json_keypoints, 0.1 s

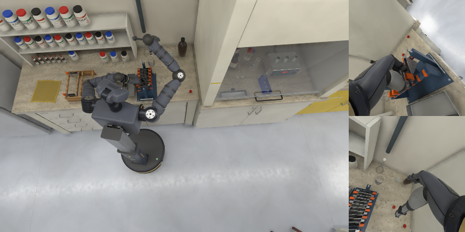R 599 -118 478, 0 0 -100, 100 0 0, 96, tips 15 -12 123, 21 106 124, 4 106 125, -13 107 122, -28 104 102. L 409 8 193, 24 2 -97, -25 97 -4, 8, tips 15 -30 124, 15 -61 126, 7 -44 64, -10 -42 58, -22 -42 52. Base. Camera -382 -475 1690, 35 7 -93, 18 -98 -1
{"right": {"points": [599.0, -118.4, 598.4, 540.9, -118.4, 478.5, 656.9, -118.3, 478.4], "thumb": [14.9, -12.0, 123.1], "index": [21.1, 105.6, 124.2], "middle": [3.9, 106.3, 125.3], "ring": [-12.5, 106.7, 121.6], "little": [-28.2, 104.4, 102.2]}, "left": {"points": [379.9, 5.0, 309.9, 405.3, 21.1, 192.9, 412.4, -5.9, 194.1], "thumb": [15.0, -29.7, 124.3], "index": [15.3, -61.3, 125.9], "middle": [6.5, -44.2, 64.4], "ring": [-9.7, -41.7, 58.0], "little": [-21.8, -41.5, 52.1]}, "base": [0.0, 0.0, 0.000]}

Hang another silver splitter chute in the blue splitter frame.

{"right": {"points": [599.1, -118.5, 598.3, 541.0, -118.5, 478.4, 657.0, -118.5, 478.3]}, "left": {"points": [382.2, 3.5, 289.6, 408.8, 15.6, 172.8, 413.9, -3.7, 173.7], "thumb": [15.9, -37.9, 122.3], "index": [16.4, -53.2, 123.6], "middle": [6.4, -44.2, 64.2], "ring": [-9.9, -41.1, 58.6], "little": [-21.4, -41.2, 52.3]}}
